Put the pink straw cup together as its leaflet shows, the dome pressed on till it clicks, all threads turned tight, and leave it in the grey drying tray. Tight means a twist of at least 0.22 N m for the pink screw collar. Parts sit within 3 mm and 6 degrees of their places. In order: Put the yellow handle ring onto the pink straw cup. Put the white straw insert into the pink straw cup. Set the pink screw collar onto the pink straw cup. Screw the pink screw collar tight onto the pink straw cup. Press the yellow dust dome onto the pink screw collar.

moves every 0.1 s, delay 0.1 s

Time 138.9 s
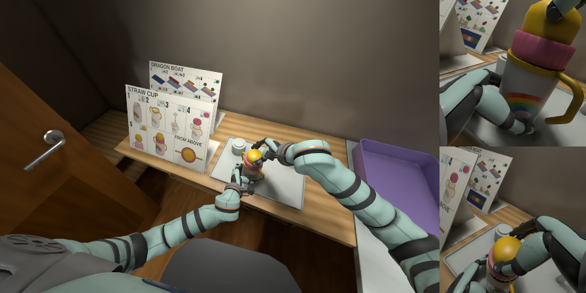C551 R531606325447585507513500599056t514508604i518577607m502576606e605597255 L530638325578549539544501410073t513503604i517417606m503417605e439623257 E514544

Rt499488500i500510497m501508499 Lt500507499
Rm501502500
Rt499499500i500503499
Ri500501500m500499500
R506491499500500501500i500499501 L490497495i500501500
R517478498500500502500i500497501 L476495489
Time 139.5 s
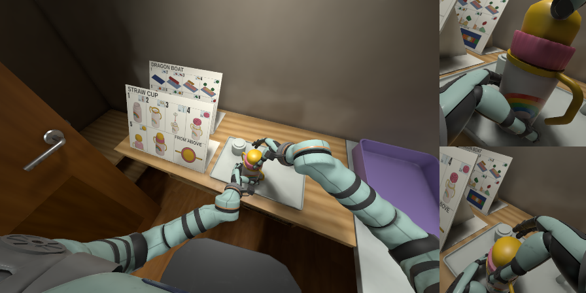C551 R531606325447585507513500599079t513495604i518589604m503584605e605597255 L530638325578549539544501410081t513511603i518410604m503411605e439623257 E514544

R525469491i500495501 L463489482499500500500e465497484
R530465481500500501500 L454482477499500501500e457493481
R532466473500500501500 L453476475499500503500e457491480
R530471469i500502499 L457472476498500505500e463489481
R524477472 L465474480498500505500e472490485
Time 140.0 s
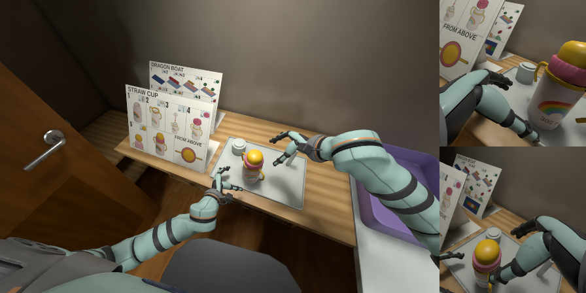C551 R545591318445583508513500599075t513495604i518581607m503584605e618587249 L510631315577552538544500410081t513511603i518411604m503411605e421620247 E514544

R517483479 L475480485498500504500e481492489
R510490487 L485488491
L493494497
hold
hold
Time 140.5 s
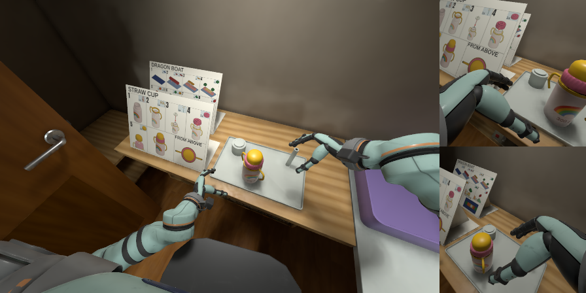C551 R553584309445583507513500599075t513495604i518580607m503584605e627579240 L498622309574557536544500410081t513511603i518411604m503411605e411616242 E514544

L500499499
hold
R500498498
hold
hold
R500499499
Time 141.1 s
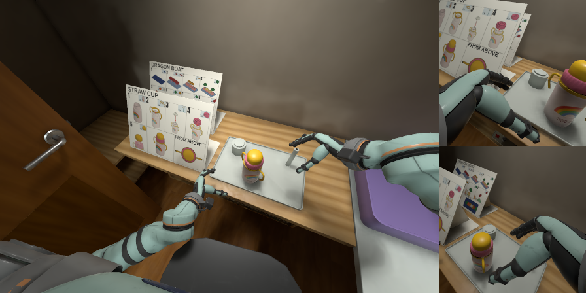C551 R553584309445583507513500599075t513495604i518580607m503584605e627579240 L498622309574557536544500410081t513511603i518411604m503411605e411616242 E514544

hold
hold
hold
hold
hold
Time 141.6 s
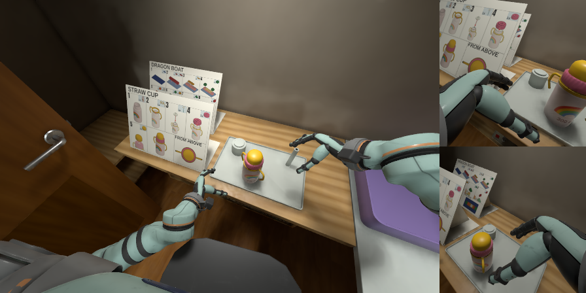C551 R554584309445583507513500599075t513495604i518580607m503584605e627579239 L498622309574557536544500410081t513511603i518411604m503411605e411616242 E514544

hold
hold
hold
hold
hold
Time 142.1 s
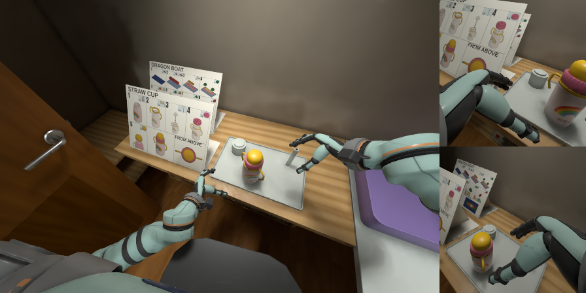C551 R554584309445583507513500599075t513495604i518580607m503584605e627579239 L498622309574557536544500410081t513511603i518411604m503411605e411616242 E514544

done
